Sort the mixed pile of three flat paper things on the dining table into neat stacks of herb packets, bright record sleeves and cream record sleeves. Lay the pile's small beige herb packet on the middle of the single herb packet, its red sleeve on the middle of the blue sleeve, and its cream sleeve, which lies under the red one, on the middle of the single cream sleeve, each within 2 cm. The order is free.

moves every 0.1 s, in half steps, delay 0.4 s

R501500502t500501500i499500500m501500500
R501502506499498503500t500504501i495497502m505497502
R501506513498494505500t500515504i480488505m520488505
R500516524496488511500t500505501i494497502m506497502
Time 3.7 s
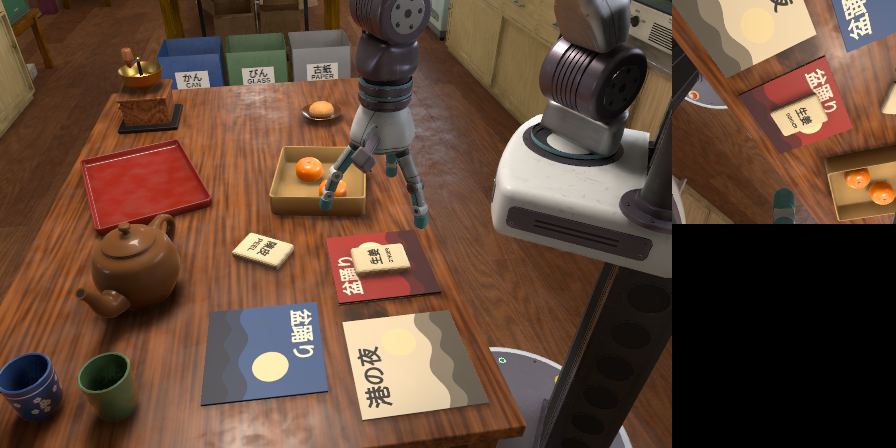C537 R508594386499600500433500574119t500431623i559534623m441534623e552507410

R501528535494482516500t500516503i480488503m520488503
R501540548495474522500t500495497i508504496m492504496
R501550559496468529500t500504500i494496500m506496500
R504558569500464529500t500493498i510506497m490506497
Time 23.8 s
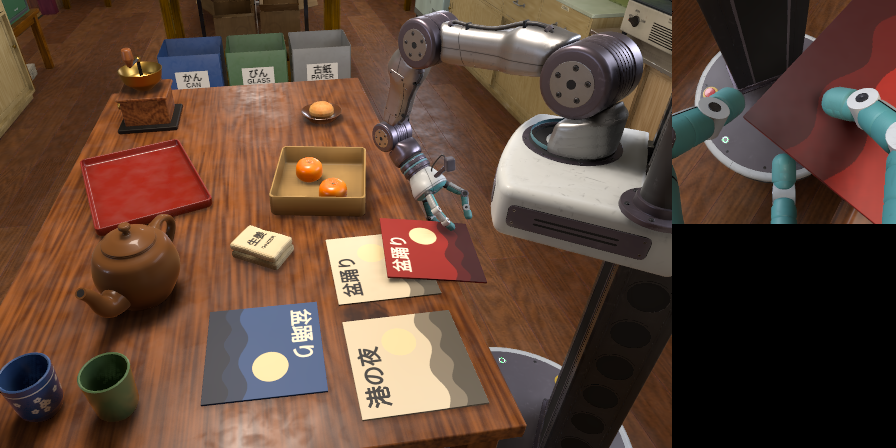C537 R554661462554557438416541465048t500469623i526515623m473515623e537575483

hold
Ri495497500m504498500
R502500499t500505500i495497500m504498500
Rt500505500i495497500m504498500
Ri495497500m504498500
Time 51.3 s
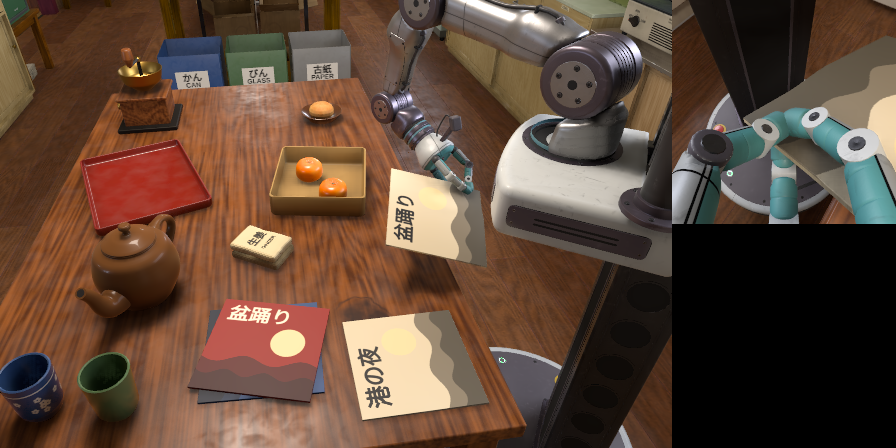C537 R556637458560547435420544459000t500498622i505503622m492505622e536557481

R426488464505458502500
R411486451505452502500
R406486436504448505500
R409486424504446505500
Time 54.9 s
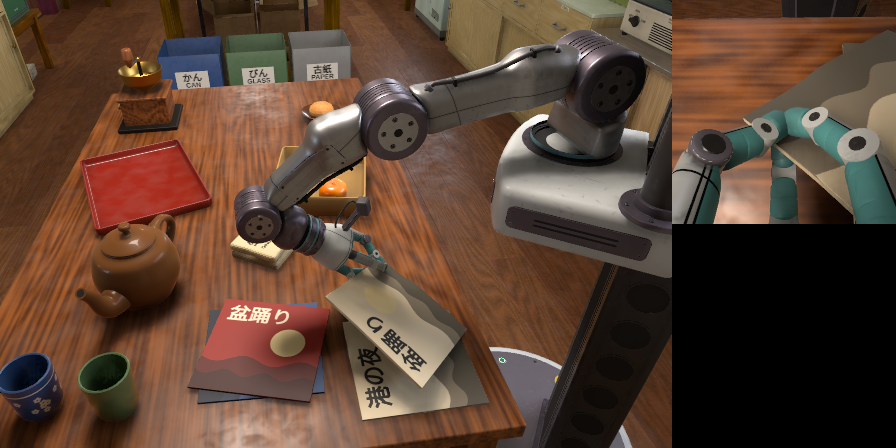C537 R510645410578560517485545412000t500497622i505503623m491505623e513579412

R496526500497500512500t500512493
R496522502497500512500
R498516501498500510500
R501510502499500507500
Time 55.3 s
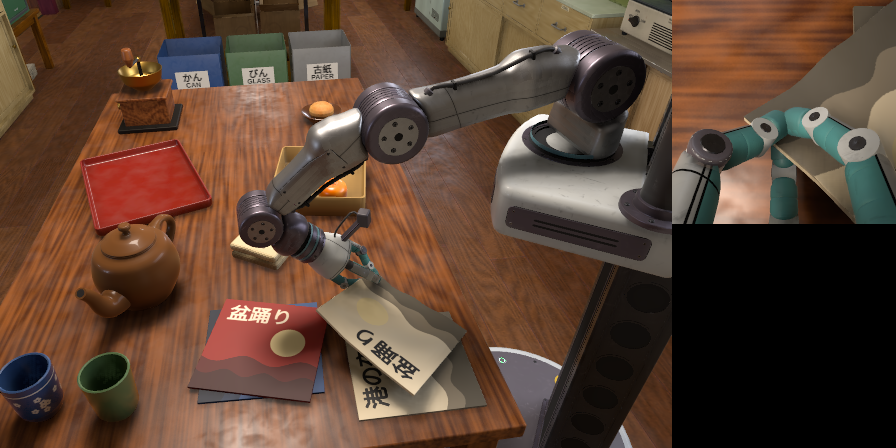C537 R508651409573567516482541411000t500497622i505503623m491505623e513580412

R501506502m519489487
hold
hold
hold
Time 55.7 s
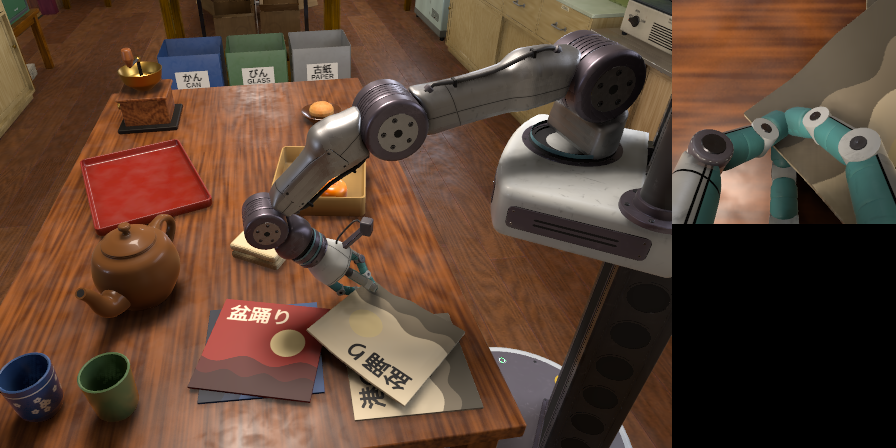C537 R507654409568571515479539410001t500497622i506503622m489506624e513579412

R510494502499500512500t500507495i488493491m516491489
R520488504495500522500t500489501i504502499m501500496
R529482504493500528500t500471502i523513501m482510499
R527482505494500529500t500468502i529517501m476514499
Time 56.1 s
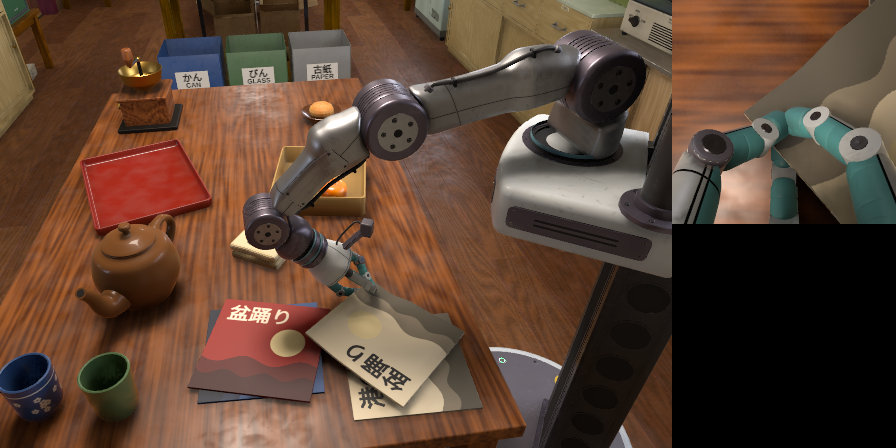C537 R507655410568572515479539410001t500497622i506503622m489506625e513579412

R519488507494502534500t500473500i531518500m474515499
R510498511493502537500t500485499i516509499m486508499
R498504514494504529500i506504500
R487504515496506520500
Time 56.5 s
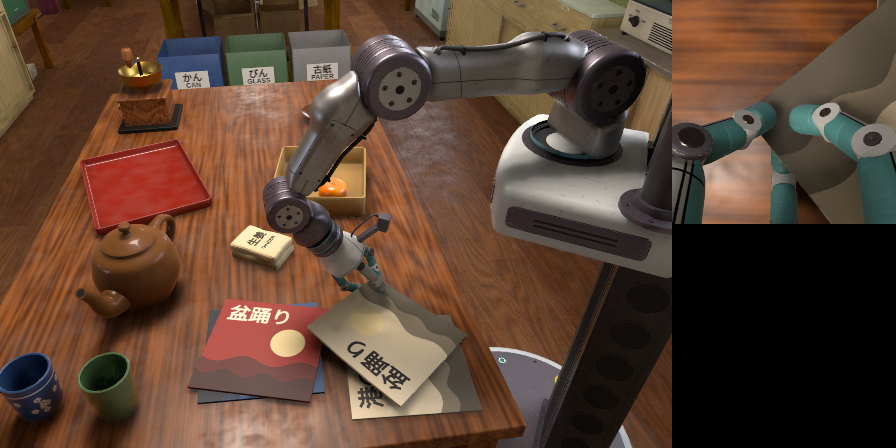C537 R511653410555583512473531409036t500475624i520512623m478513624e513560412

R481502516498506510500
R480500514500506504500t500499500m501500500
R486500509
R495500504500502500500
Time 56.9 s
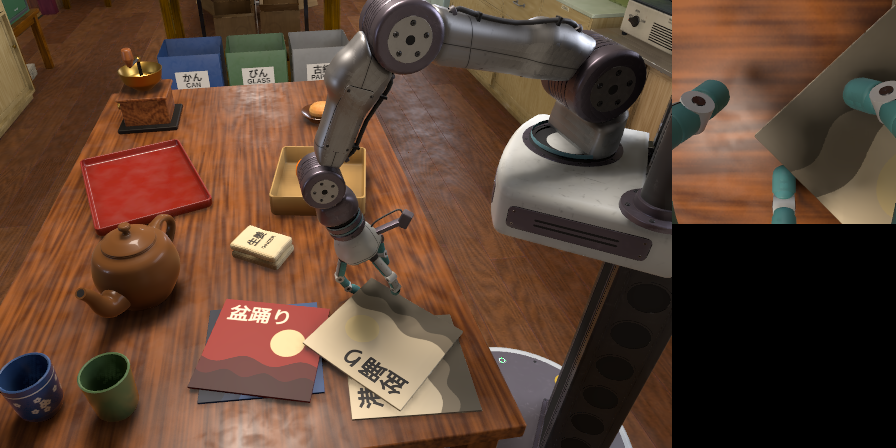C537 R510653413537593507465521409069t500460623i536521623m464521623e515550415

Ri499500500
hold
hold
hold
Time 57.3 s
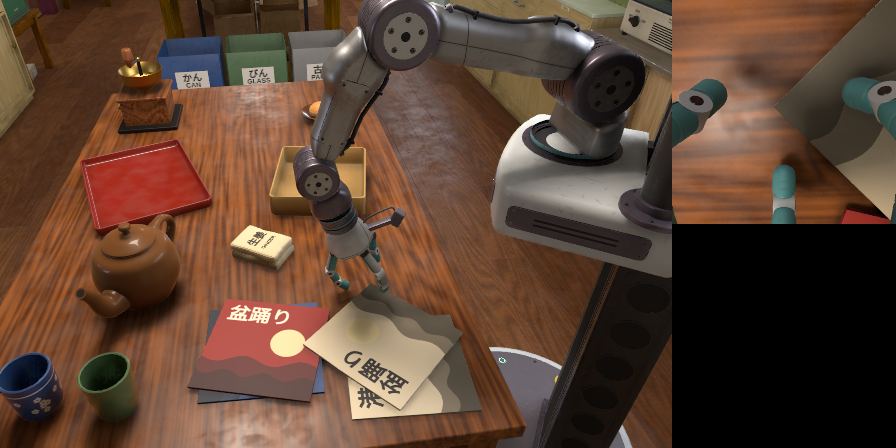C537 R507653415536593506462520410069t500459623i536521623m464521623e514550417

R502498499
R501500497
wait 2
R503498501
hold
R504500498500500500500
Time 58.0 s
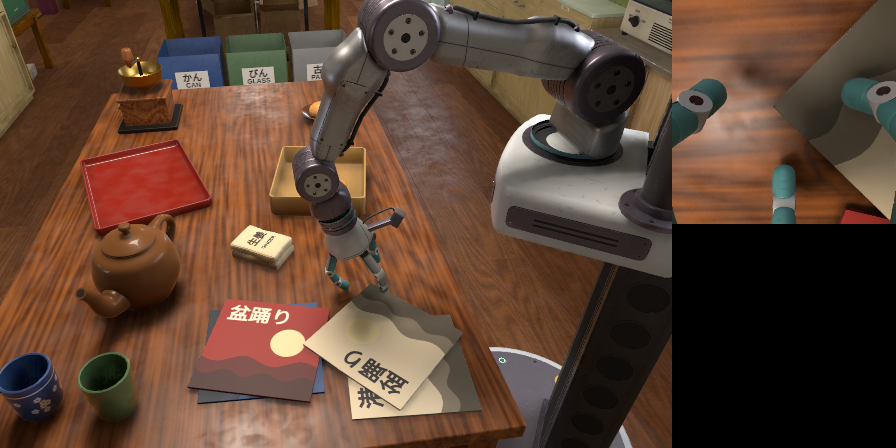C537 R507653414536593506462520410069t500459623i536521623m464521623e514551416

R506502493500498496500
R513502485500494491500
R525502482501492488500
R537500485502492490500
R549500492502492490500
R556498496501492493500
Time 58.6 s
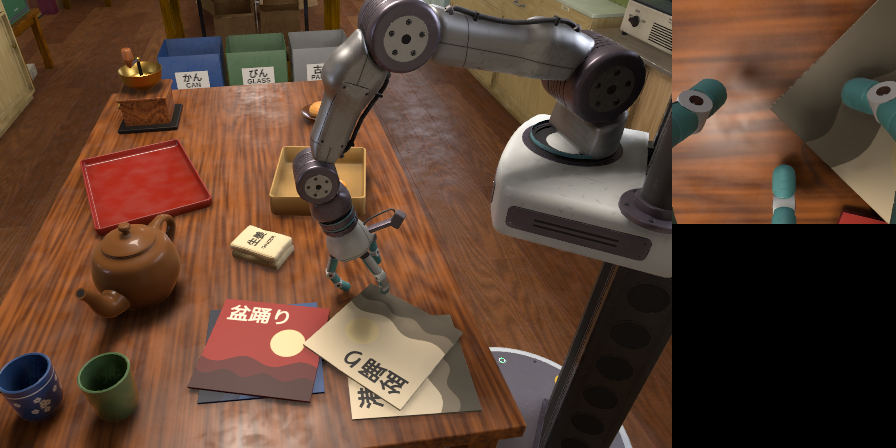C537 R507654413538592507464521409069t500459623i536521623m464521623e514552415

R557496495501492493500
R558496492501490493500
R557496489501488493500
R553496486501486493500
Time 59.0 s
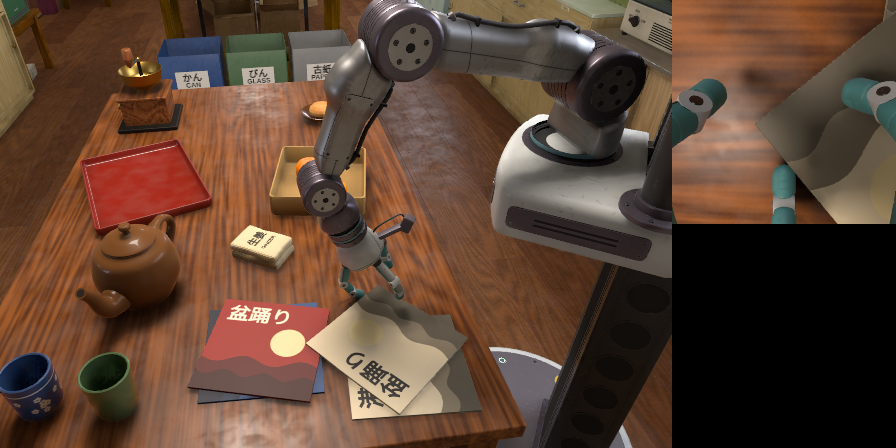C537 R516654410544589510471525408069t500459623i536521623m464521623e515551411

R550498483501484493500
R542498482502484495500
R534498484502486495500
R524498489500488496500
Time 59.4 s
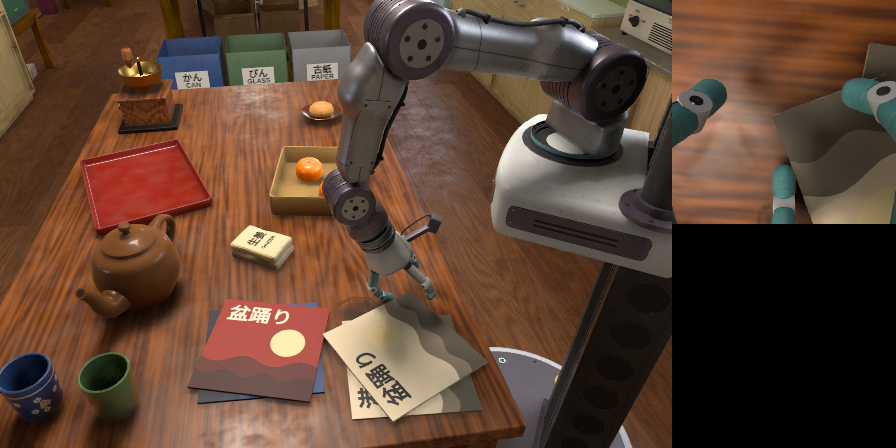C537 R527653408546587515479527406069t500459623i536521623m464521623e518549405

R514498496501492497500
R503494501
R489486505500504500500
R477472508500508500500
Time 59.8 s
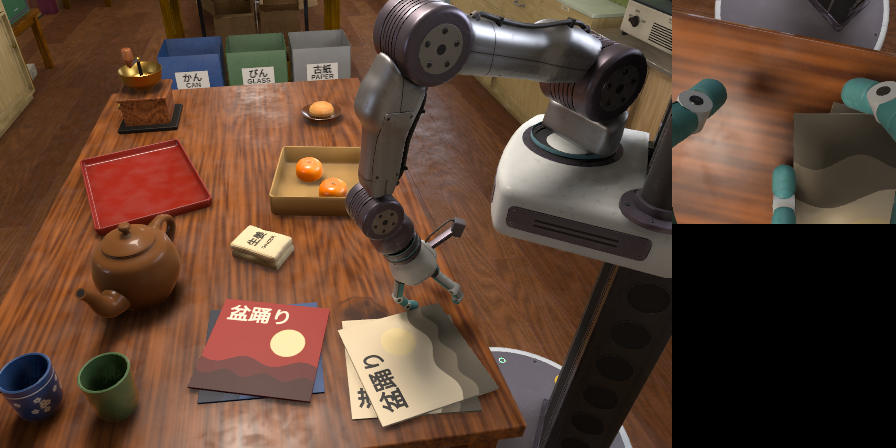C537 R535653404548585522491529405069t500459623i536521623m464521623e520549398

R469456510500510500500
R466446512500510500500
R466440512500510500500
R469444510500510500500
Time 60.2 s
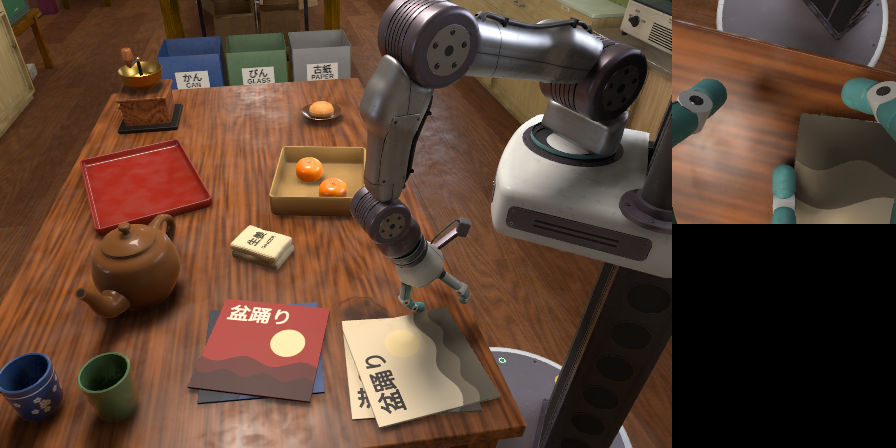C537 R535651404548585522491529405069t500459623i536521623m464521623e520547399

R477458507
R486476504500504500500
R496490502
hold
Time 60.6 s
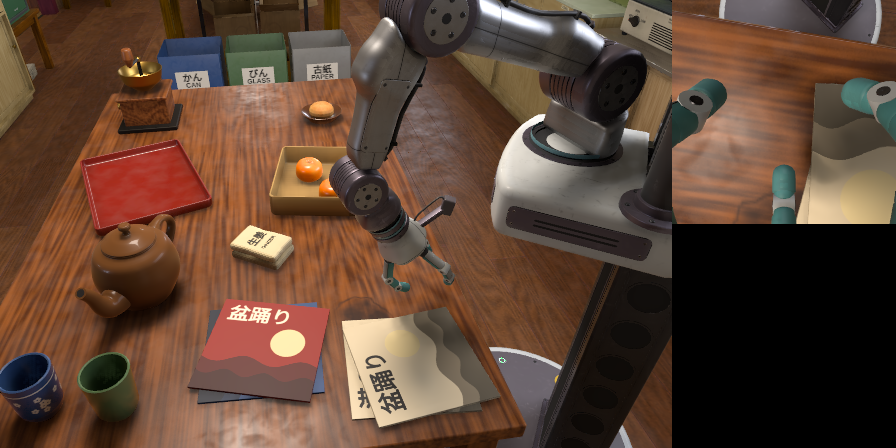C537 R528640406550585518484529406069t500459623i536521623m464521623e522539405

hold
hold
hold
hold
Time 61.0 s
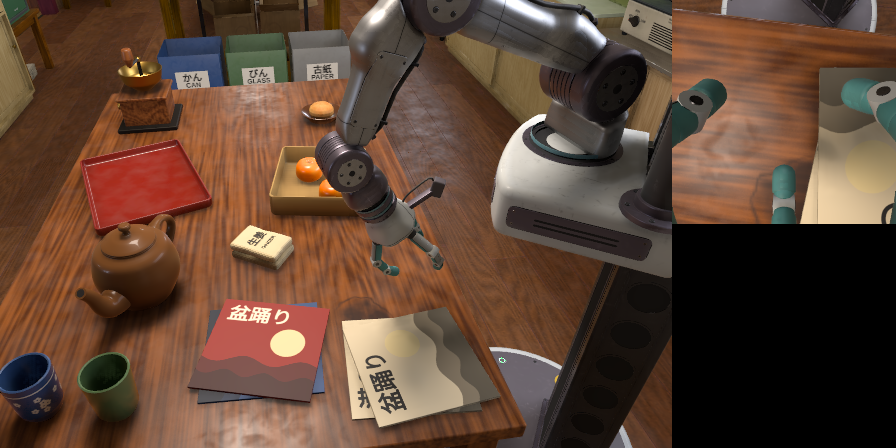C537 R525636406550585517482529406069t500459623i536521623m464521623e522537406

hold
hold
hold
hold
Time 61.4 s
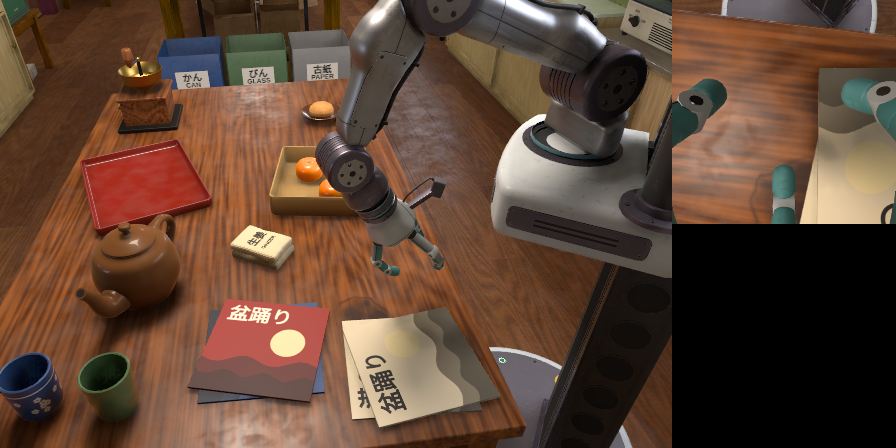C537 R525636406550585517482529406069t500459623i536521623m464521623e522537406

hold
hold
hold
hold
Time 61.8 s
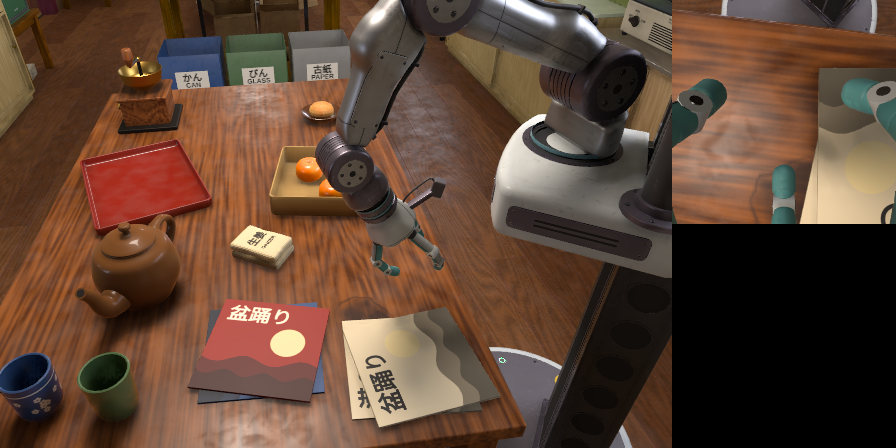C537 R525636406550585517482529406069t500459623i536521623m464521623e522537406

done
